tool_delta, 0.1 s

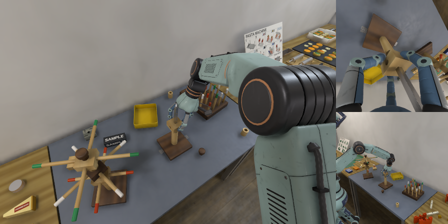R 46 550 427, -32 92 -21, -77 -38 -51, 45, tips 0 -26 146, 28 13 149, -31 13 149. Base. Head 11 48. Camera 721, 0 74 67, 100 0 0

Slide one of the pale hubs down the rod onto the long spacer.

R500491521500500500485t500500500i483497495m515499497
